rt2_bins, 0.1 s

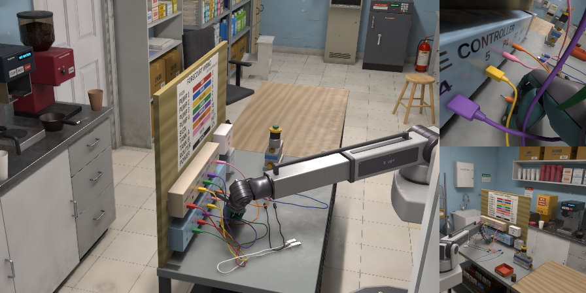R 739 349 0, 32 7 -94, 3 -100 -6, 9, tips 18 28 103, 18 66 105, 6 37 87, -9 31 78, -18 32 70. Base. Camera 331 1957 1028, 24 -89 -40, -96 -27 2

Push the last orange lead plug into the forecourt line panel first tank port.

0 128 128 127 128 128 128 236 128 128 128 128 126 127 128 128 128 128 128 128 128 128 128 128 128 128
